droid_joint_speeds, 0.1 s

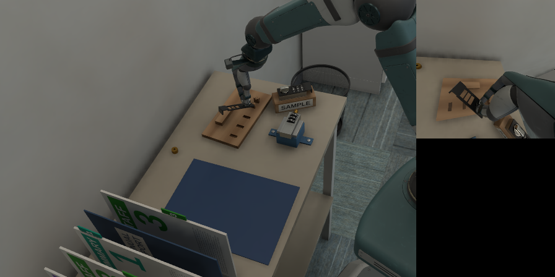R joints 1 25 104 32 27, 597 15 94, -22 28 -93, 87 -38 -32, 1, tips 15 34 124, 16 56 126, 7 44 63. Torso joints 518. Base. Camera -109 666 1008, 55 -39 -74, -70 -69 -16

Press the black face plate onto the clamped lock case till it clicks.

[0.03, -0.07, 0.04, 0.28, 0.63, 1.00, 0.000, 0.000, 0.000, 0.000, 0.000, 0.000, 0.000, 0.000, 0.000, 0.000, 0.000, 0.000, 0.00]
